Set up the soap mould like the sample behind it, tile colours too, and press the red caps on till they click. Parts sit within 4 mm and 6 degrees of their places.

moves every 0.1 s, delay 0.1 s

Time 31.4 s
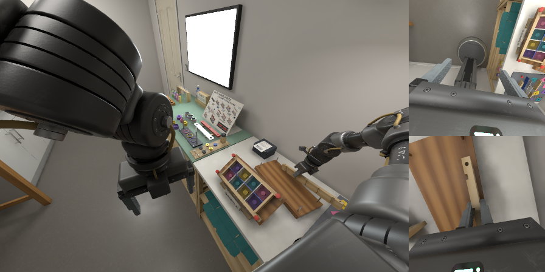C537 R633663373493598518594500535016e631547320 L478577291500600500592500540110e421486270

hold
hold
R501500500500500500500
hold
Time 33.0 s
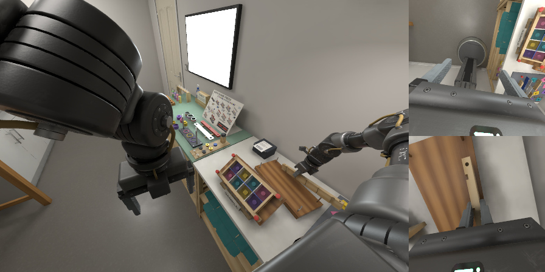C537 R633663373493598519594500535016e631547319 L478577291500600500592500540110e420486270

hold
R500502501
R500504500
R500507500
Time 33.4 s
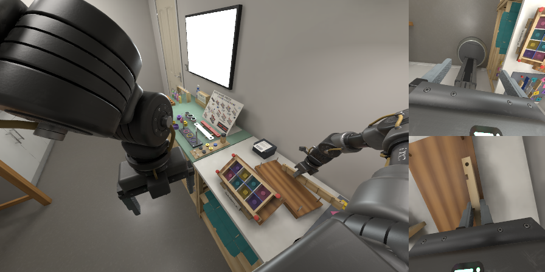C537 R633663374493598519594500535016e631547319 L478577291500600500592500540110e421486270

R500509499
R500511499500501501500
R501502501500500501500
hold
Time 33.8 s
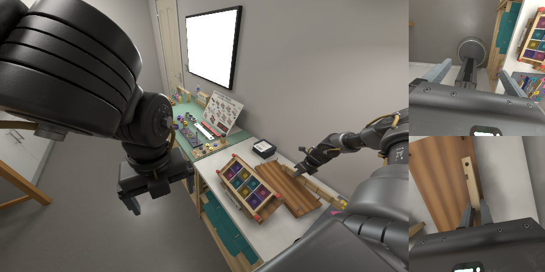C537 R633663374493598519594500535016e632547320 L478577292500600500592500540110e421486271

hold
R500501499
hold
hold
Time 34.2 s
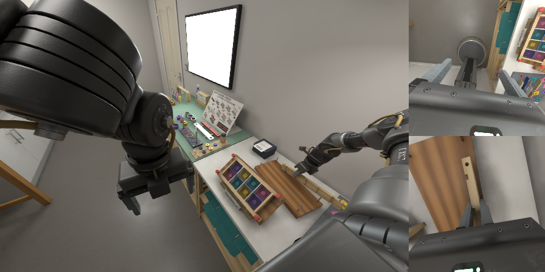C537 R633663374493598519594500535016e631547319 L478577291500600500592500540110e421486270

R499492498
R499483498
R499475499
R500475499
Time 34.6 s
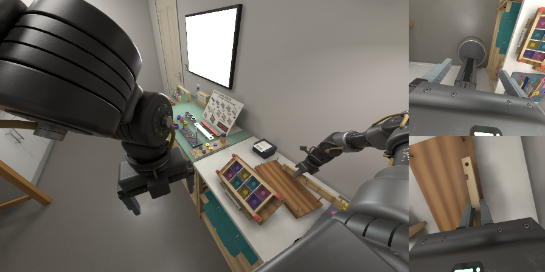C537 R632660373492598519594500535015e633544316 L478577291500600500592500540110e420486269

R500483500
R499492500
R500499500
R500500500500501500500
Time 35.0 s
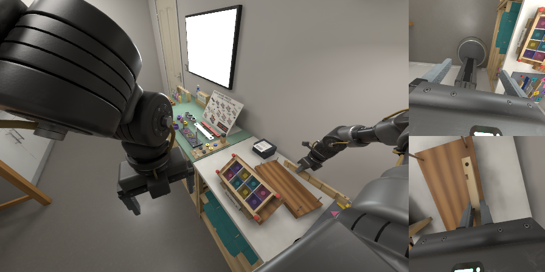C537 R633654373493598519594500535015e633541315 L478577291500600500592500540110e421486270

hold
R500499499
hold
hold
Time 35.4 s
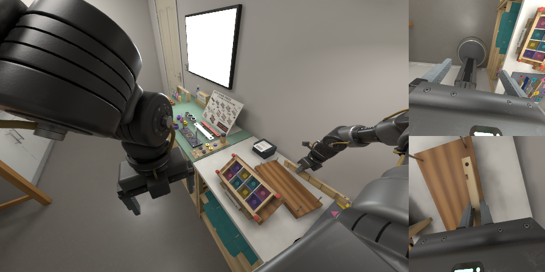C537 R633654373493598519594500534015e633541314 L478577291500600500592500540110e420486270

R499495500
R499489500
R499480500
R500476500501499500500
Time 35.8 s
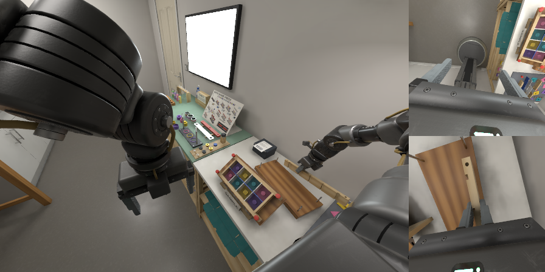C537 R633652373493598519594500534015e633538313 L478577291500600500592500540110e420486269

R500483500506500502500e506487487
R499495500512500505500e512497481
R498511500514500506500
R499519501512500505500
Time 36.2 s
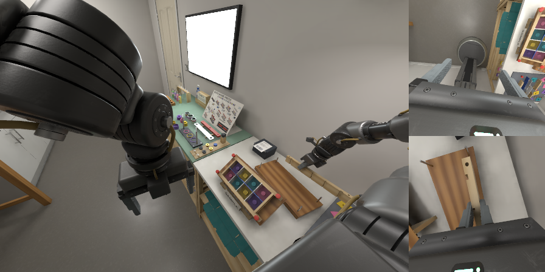C537 R633648374488594531594501534015e637536308 L478577291500600500592500540110e421486270

R500519501507500502500
R500513501
R499506500501500500500
hold
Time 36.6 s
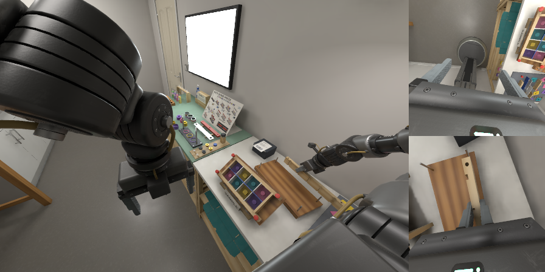C537 R632653374486592537594500534015e639542306 L478577291500600500592500540110e420486269

hold
hold
hold
hold
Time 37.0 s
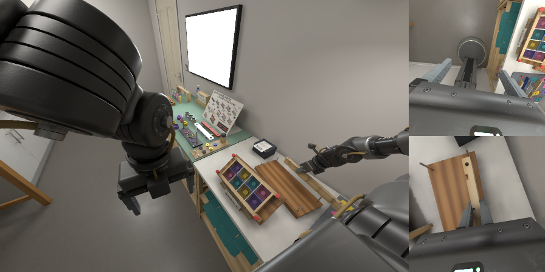C537 R632654374486592538594500534015e639542306 L478577291500600500592500540110e420486270

hold
R499501500
R499504500
R500506500
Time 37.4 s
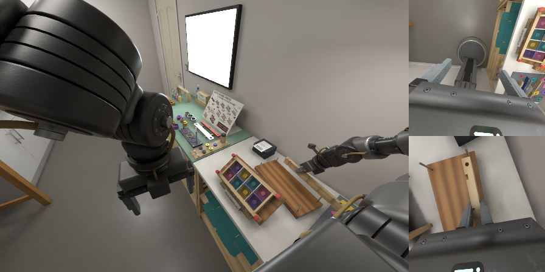C537 R632654374486592538594500534015e639543306 L478577291500600500592500540110e421486270

R500506500
R500506500
R499506499
R499506500
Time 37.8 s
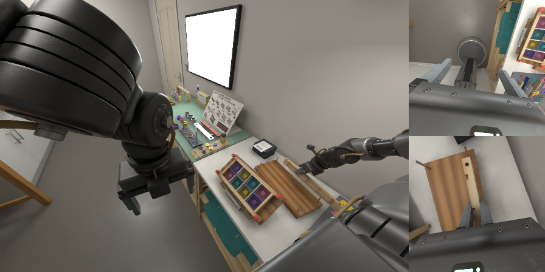C537 R632657374486592536594500535016e640545306 L478577291500600500592500540110e421486270

R500507500
R500508500
R500508500
R499508500
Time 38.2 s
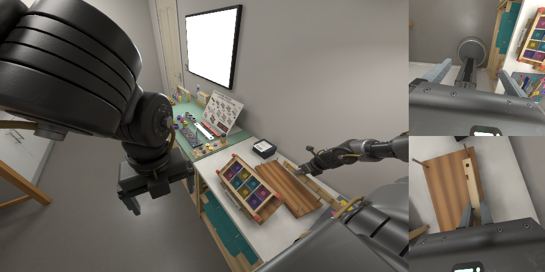C537 R632659374486592536594500535016e640548305 L478577291500600500592500540110e420486270

R500508500
R500508499
R500508500
R500507500
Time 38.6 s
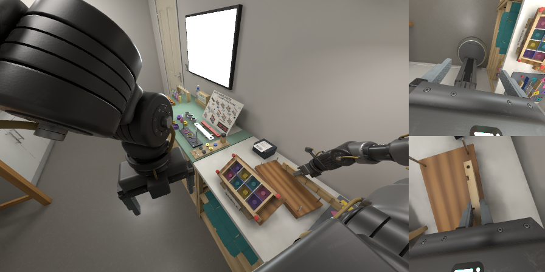C537 R632662374486592536594500535016e641552304 L478577291500600500592500540110e421486270

R500507500
R500507500
R500508500
R500500500500500500500
